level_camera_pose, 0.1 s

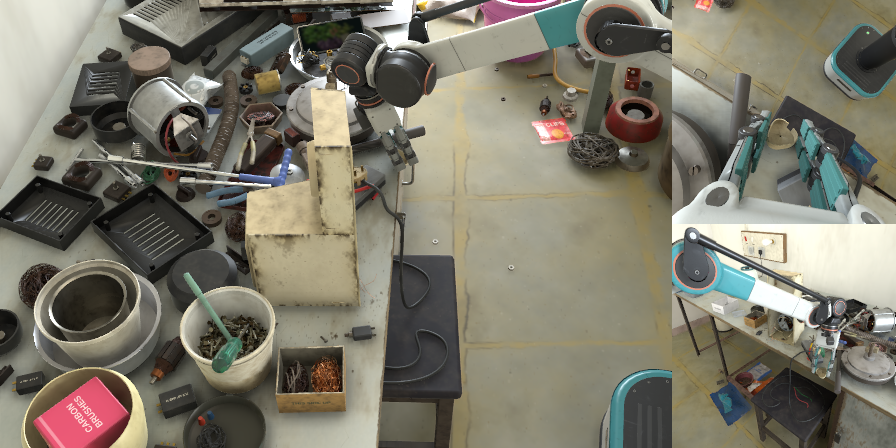R 74 1076 1201, 33 94 8, 23 0 -97, 45. Camera 1114, -4 73 68, 100 5 0
R518769550533594508523500403045

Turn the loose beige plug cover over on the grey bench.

R516770550519598504523500403040
